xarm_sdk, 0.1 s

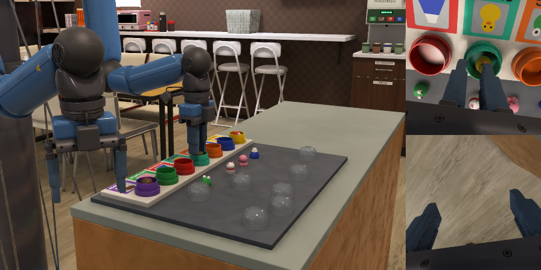R 515 -251 940, 0 0 -100, 56 83 0, 94. L 414 209 872, 0 0 -100, -1 100 0, 21. Base. Camera 1062 -728 1226, -54 80 -27, 83 56 -1
right.set_servo_cartesian([514.9, -251.3, 939.8, -180.0, -0.2, 146.0])
right.set_gripper_position(850)
left.set_servo_cartesian([413.7, 208.6, 871.8, -179.7, 0.3, -179.7])
left.set_gripper_position(188)
base.move(0.0, 0.0, 0.0)

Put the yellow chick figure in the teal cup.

right.set_servo_cartesian([515.1, -251.1, 939.7, -179.9, -0.2, 146.0])
left.set_servo_cartesian([410.8, 207.5, 870.5, -179.6, 0.1, -179.7])
